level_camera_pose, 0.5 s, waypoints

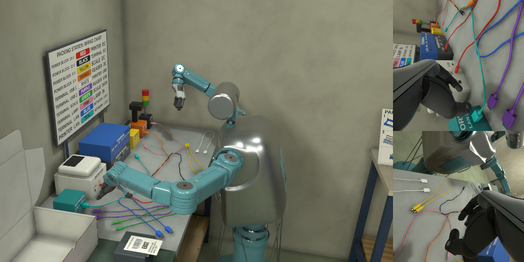R -79 776 2095, -25 96 -7, 32 1 -95, 12, tips 18 28 107, 17 66 108, 7 44 74. L -352 895 1394, -61 79 5, -8 -1 -100, 17, tips 15 -25 125, 15 -69 126, 6 -44 72. Base. Camera 974, 2 40 92, 100 -4 0
R480694774475596493532501405012t500500500i500500500m500500500 L412724599439579505492499400017t500500500i500500500m500500500 B500500500

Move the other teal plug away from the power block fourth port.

R480694774475596493532501405013i500501500 L426724612455589488526501404017t499500500m500500501
